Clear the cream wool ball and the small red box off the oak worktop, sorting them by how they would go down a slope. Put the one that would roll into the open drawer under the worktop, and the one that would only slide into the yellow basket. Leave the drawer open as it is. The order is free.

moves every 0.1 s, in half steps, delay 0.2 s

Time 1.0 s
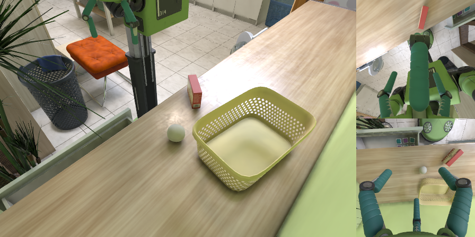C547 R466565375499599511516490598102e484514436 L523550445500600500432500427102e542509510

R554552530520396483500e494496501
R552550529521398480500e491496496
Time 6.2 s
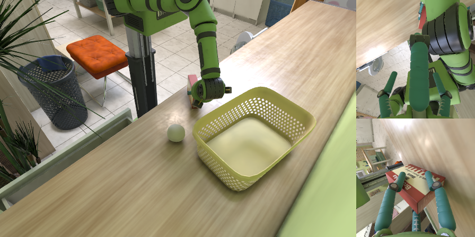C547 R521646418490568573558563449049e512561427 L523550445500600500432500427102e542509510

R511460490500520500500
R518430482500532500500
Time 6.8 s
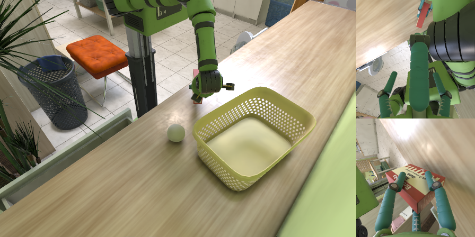C547 R524636415502568573548563439049e510555427 L524550445500600500432500427102e542509510

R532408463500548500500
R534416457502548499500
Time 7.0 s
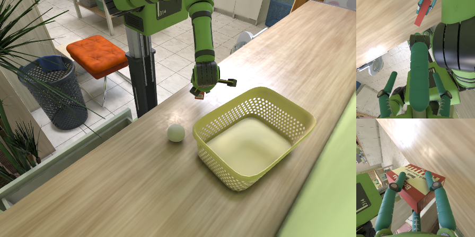C547 R526628412512569572540563433049e508549427 L523550445500600500432500427102e542509510

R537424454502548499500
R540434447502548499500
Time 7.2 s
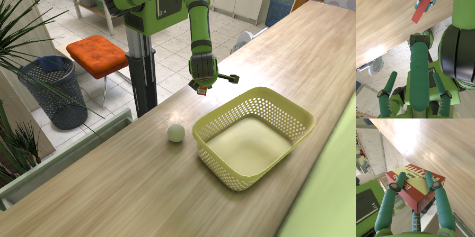C547 R528621409521569569530563428049e506544427 L523550445500600500432500427102e542509510

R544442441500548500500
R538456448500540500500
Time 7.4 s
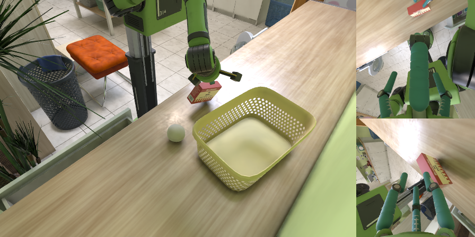C547 R531614406530568566521563425041e504541427 L523550445500600500432500427102e542509510

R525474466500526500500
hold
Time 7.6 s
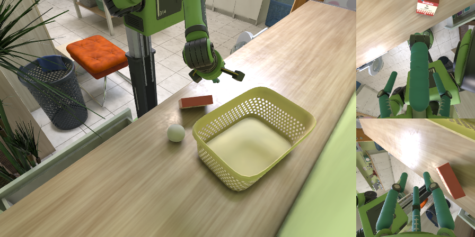C547 R535610401539568562511563423041e503539427 L523550445500600500432500427102e542509510

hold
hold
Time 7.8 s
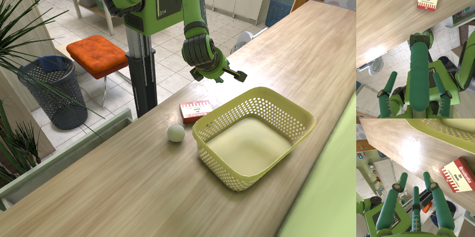C547 R537608398543568559505563423041e502538426 L523550445500600500432500427102e542509510

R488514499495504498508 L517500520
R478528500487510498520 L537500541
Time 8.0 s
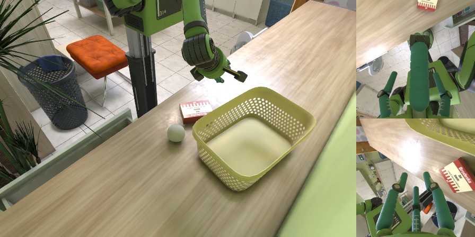C547 R537608398544568559505563423041e502537426 L523550445500600500432500427102e542509510

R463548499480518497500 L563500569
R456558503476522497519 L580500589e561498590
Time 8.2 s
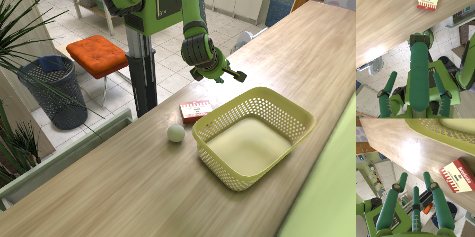C547 R536608398544569558504563422046e502537426 L524550446500600500432500427102e543509510

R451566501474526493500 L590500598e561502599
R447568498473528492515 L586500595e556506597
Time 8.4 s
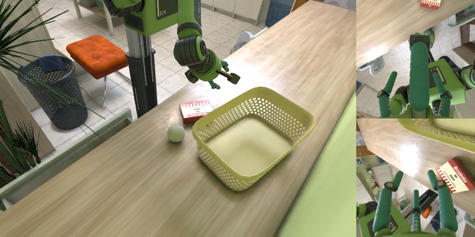C547 R534612398548571551501558419064e502536428 L529550451500600500432500427102e547509515

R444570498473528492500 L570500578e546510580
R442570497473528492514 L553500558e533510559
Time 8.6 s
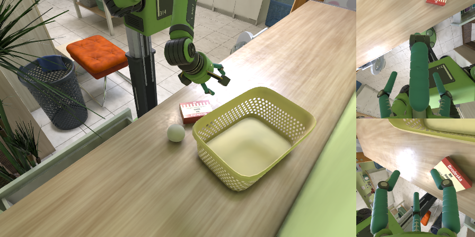C547 R530617398553573543496552415077e502535430 L537550459500600499432499427102e552509523

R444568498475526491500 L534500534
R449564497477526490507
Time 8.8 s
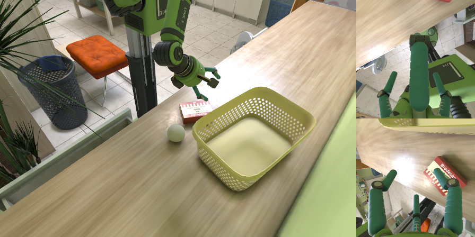C547 R526623398558575533490546412088e503535431 L542550465500600499432499427102e556509531

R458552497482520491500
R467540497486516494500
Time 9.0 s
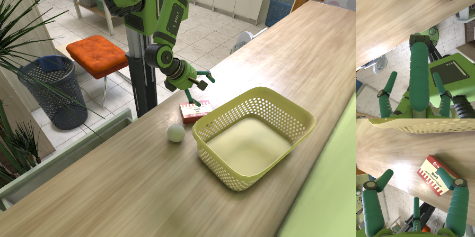C547 R521628397562575523485540410100e503535431 L545550468500600499432499427102e558510535

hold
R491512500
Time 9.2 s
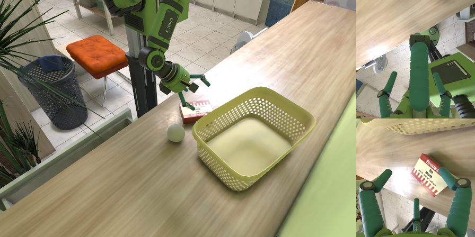C547 R518633397565574515481536409102e503537429 L546550469500600500432500427102e559510535

hold
hold
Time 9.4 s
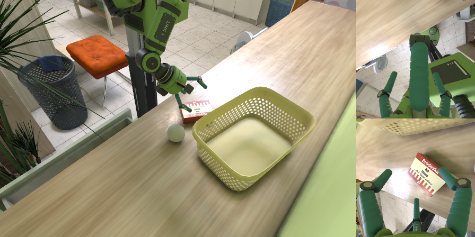C547 R516634397566574512479534408102e502538427 L545550468500600500432500427102e559510535

hold
hold
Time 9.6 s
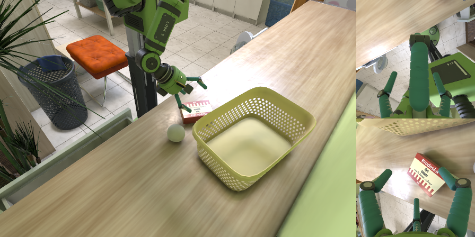C547 R516635397566574511478534408102e503538427 L546550469500600500432500427102e558510535

R513512502
R525526505
R537538510
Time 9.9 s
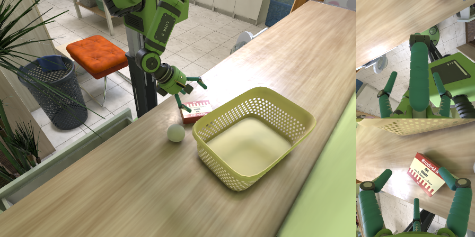C547 R516635397566574512478534408102e503538427 L546550468500600500432500427102e558510535

R541542510
R537538510e527540513 L500500500
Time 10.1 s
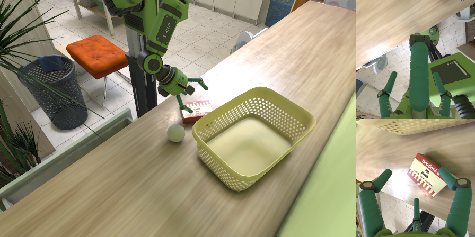C547 R518637398566574512479534408102e503539427 L545550468500600500432500427102e558510535

R531532507e524536512
R518520504499500498500e519526510
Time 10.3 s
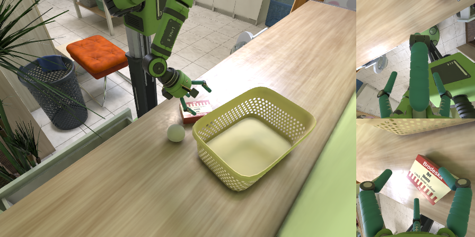C547 R521640398566574512479534408102e505542428 L546550468500600500432500427102e558510535

hold
hold
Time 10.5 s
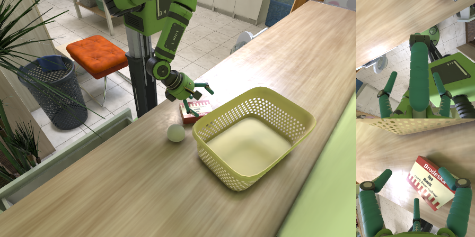C547 R524643399566574512479534408102e507545429 L546550468500600500432500427102e558510535

hold
R500500500
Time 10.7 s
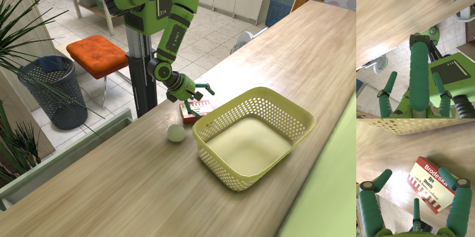C547 R524644399567574512479534408102e508546429 L545550469500600500432500427102e558510535

hold
R502502499
R503506501
R503512501
R503514501503500501500
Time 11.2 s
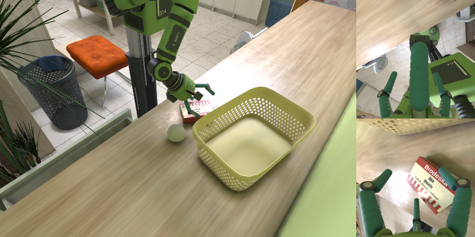C547 R524644399567574512479534408102e508546429 L545550468500600500432500427102e558510535

R504516500
R505516502e507518501
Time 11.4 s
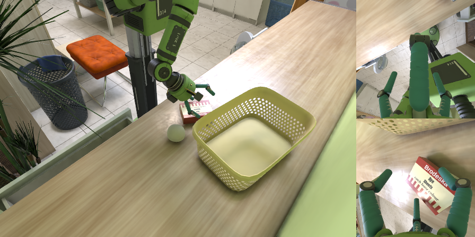C547 R525644399567574512479534408102e509547429 L545550469500600500432500427102e558510535

R505518502500500500500
R503516501
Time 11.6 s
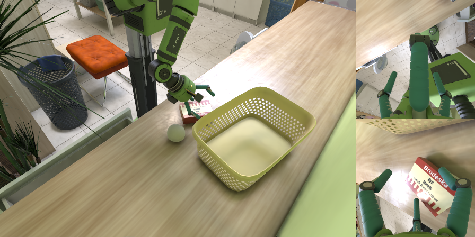C547 R525645399567574512479534408102e509548429 L545550469500600500432500427102e558510535

R503514501
R503514501
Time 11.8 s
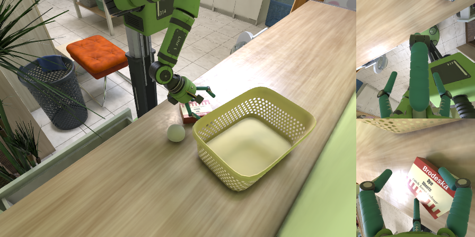C547 R525647399566574512479535409102e509549429 L545550468500600500432500427102e558510535

R503514501
R503516501
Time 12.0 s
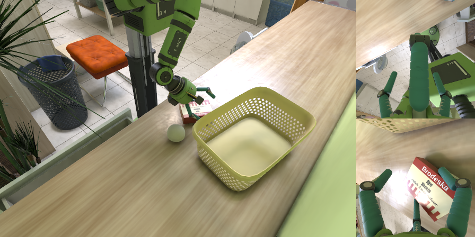C547 R526648399567574512479534408102e510550429 L546550469500600500432500427102e558510535

R503516501e504516500
R503514501e505516502
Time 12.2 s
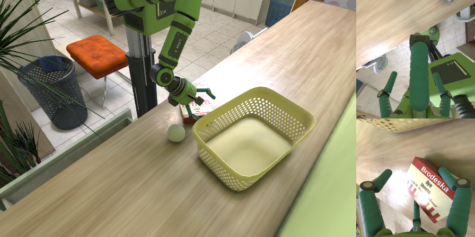C547 R526649400567574512479534408102e510551429 L545550469500600500432500427102e558510535

Re507514505
R502504499
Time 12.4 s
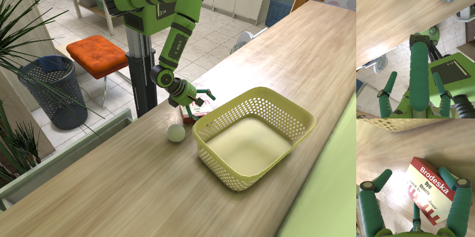C547 R526650400567574512479534408102e510552428 L545550468500600500432500427102e558510535

hold
hold
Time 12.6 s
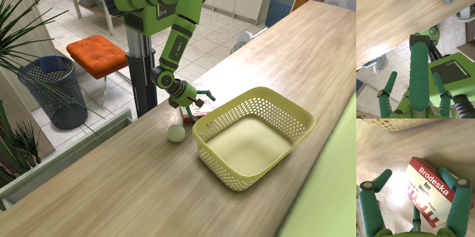C547 R526651400567574512479534408102e511554429 L545550468500600500432500427102e558510535

hold
R500500500500500500489
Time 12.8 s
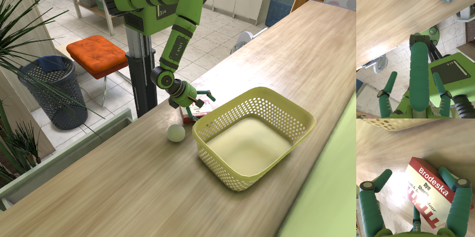C547 R526652400567574512479534408102e511554429 L545550469500600500432500427102e558510535

hold
hold
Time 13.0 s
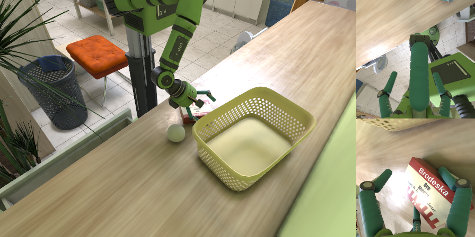C547 R526652399567574512479534408102e511554429 L545550468500600500432500427102e558510535

hold
hold
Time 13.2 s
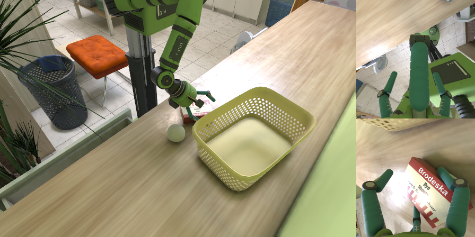C547 R526651399567574512479534408097e511554429 L545550469500600500432500427102e558510535

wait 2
R496472497500500500490
R495440494500502500500
R490398489e484422531
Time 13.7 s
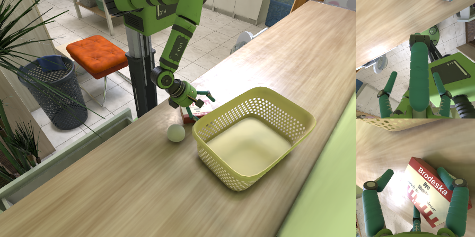C547 R526651399567574512479534408097e511554429 L545550469500600500432500427102e558510535

R487372489500504500500e468396533
R487356484e452380534
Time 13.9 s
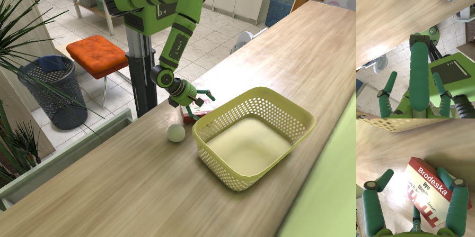C547 R526648399567574512479534408096e511552430 L546550468500600500432500427102e558510535

R495352478500504500500e439378534
R515360465e439396530
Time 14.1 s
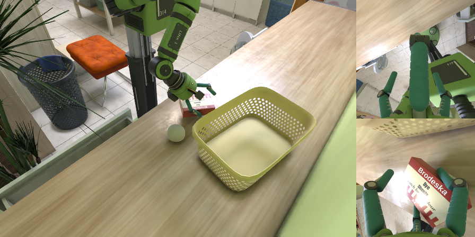C547 R525639398567574511478534409096e509545433 L546550468500600500432500427102e558510535

R540376447500504500500e452426525
R572406431500504500500
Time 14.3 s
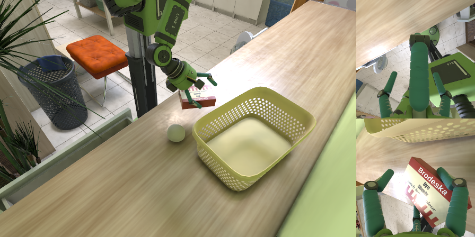C547 R524627397567574510477534409096e505535436 L545550469500600500432500427102e558510535

R595438419500504500500e506512495
R612470412500504500500e523542475
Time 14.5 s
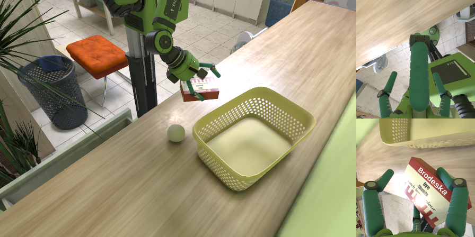C547 R526617394567574510476534409096e500527438 L545550469500600500432500427102e558510535

R620492410500504500500e526558459
R624502410499506498500
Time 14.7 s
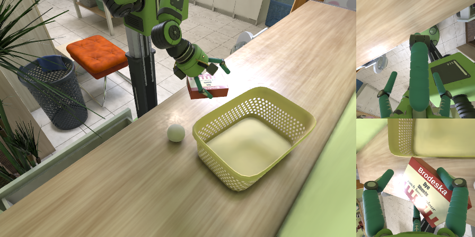C547 R533610387567574509475534409096e500527438 L545550469500600500432500427102e558510535

R624506410
R621506412498506496500e519588438
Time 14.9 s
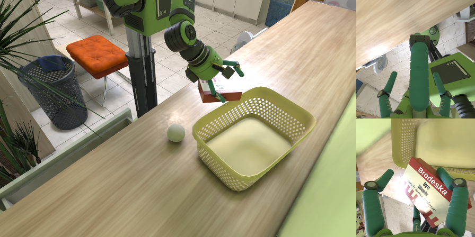C547 R542609380566574509474534410096e502531435 L545550469500600500432500427102e558510535

R615506417e518604436
R595506432499504498500e514600445
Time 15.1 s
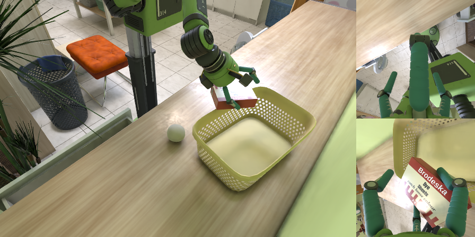C547 R552609373566574508473534410096e503536431 L545550468500600500432500427102e558510535

R572506451e505584459
R542506473
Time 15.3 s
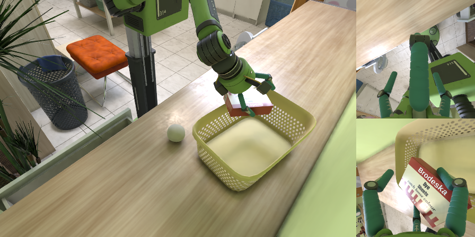C547 R561609366567574507472534410096e505544425 L545550468500600500432500427102e558510535

R521504489499502498500
hold
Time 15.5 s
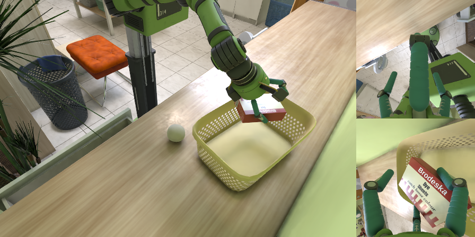C547 R568610361566574507471534410096e506552421 L546550468500600500432500427102e558510535

hold
hold
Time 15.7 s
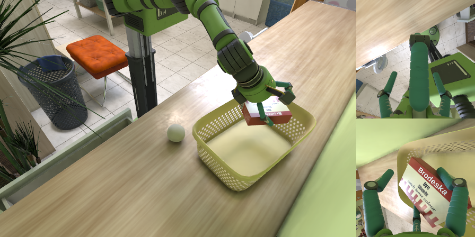C547 R571610360567574506471534410096e505555419 L546550468500600500432500426102e558510535

hold
hold
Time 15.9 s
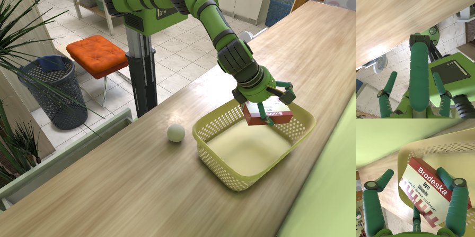C547 R571610360567574506471534410096e506555420 L545550469500600500432500427102e558510535

R499524498
R498550501
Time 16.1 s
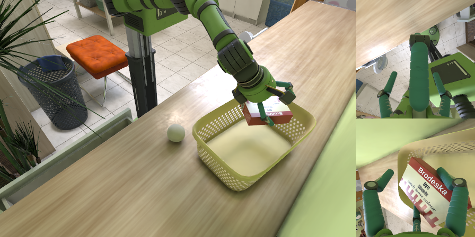C547 R571610360567574506471534411096e506555420 L545550469500600500432500427102e558510535

R498582501
R500602500
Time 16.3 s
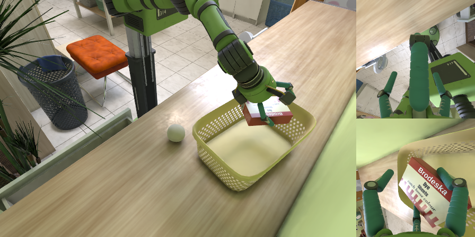C547 R571611360567574506471534410096e506555420 L545550468500600500432500427102e558510535

R499616498e506572490
R499620498
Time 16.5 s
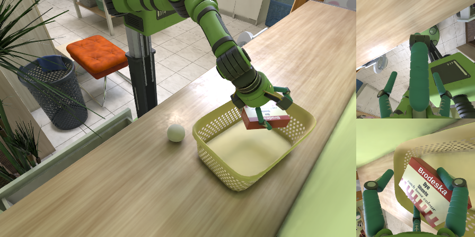C547 R571616360567574506471534410096e506558419 L545550469500600500432500427102e558510535

R499614498
R500602500
